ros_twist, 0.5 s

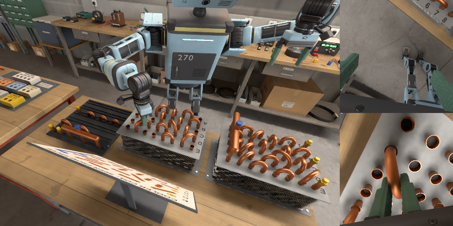R 519 -277 184, 0 0 -100, -92 -39 0, 14. L 409 332 440, 0 0 -100, 0 -100 0, 110. Base. Camera 1027 -199 705, -74 6 -67, 4 100 5

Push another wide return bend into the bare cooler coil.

right_twist: {linear: {x: 0.000, y: 0.000, z: 0.000}, angular: {x: 0.00, y: 0.00, z: 0.00}}
right_gripper: {position: 0.029}
left_twist: {linear: {x: 0.000, y: 0.000, z: 0.000}, angular: {x: 0.00, y: 0.00, z: 0.00}}
left_gripper: {position: 0.110}
cmd_vel: {linear: {x: 0.000, y: 0.000}, angular: {z: 0.000}}
